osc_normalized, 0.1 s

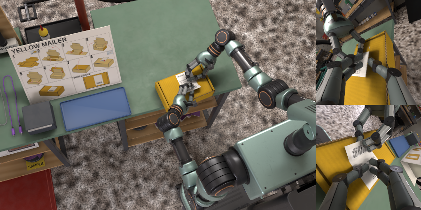R 538 45 923, -23 72 -65, 52 66 54, 0, tips 0 -7 143, 12 10 147, -12 10 147. L 479 72 928, 50 -73 -46, -74 -9 -67, 9, tips 0 7 146, 12 -20 145, -12 -20 148. Base. Camera -38 529 2583, 29 -17 -94, -41 -91 4

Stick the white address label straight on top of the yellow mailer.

[0.000, 0.000, 0.000, 0.000, 0.000, 0.000, 0.46, 0.000, 0.000, 0.000, 0.000, 0.000, 0.000, 0.000, 0.000, 0.000, -0.005, 0.000, -0.002, 0.000, 0.000, 0.000, 0.87, 0.000, 0.000, 0.000, 0.000, 0.000, 0.000, 0.000, 0.000, 0.000, 0.000, 0.000, 0.000]
